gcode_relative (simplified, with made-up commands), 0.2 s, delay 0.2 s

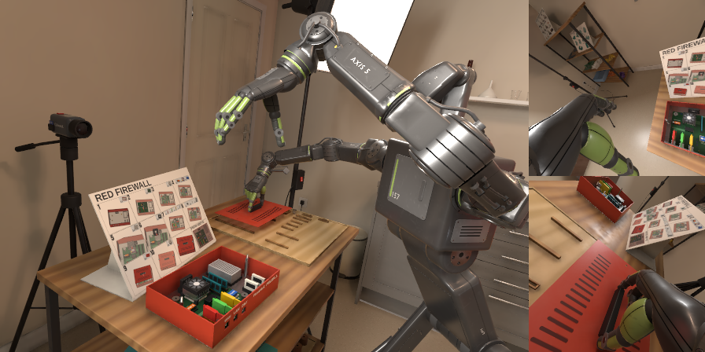R 375 -599 73, 0 0 -100, 70 72 0, 59, tips 15 -4 125, 15 96 126, 6 45 63, -10 42 56, -22 42 51. L 578 119 478, 0 0 -100, -100 0 0, 96, tips 15 12 123, 21 -106 124, 4 -106 125, -13 -107 122, -28 -104 102. Base. Camera 708 723 568, -25 -93 -25, -97 23 11

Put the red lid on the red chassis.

T1 G91 G1 X1.2 Y5.9 Z27.7 A0.0 B0.0 C0.0 S44.2
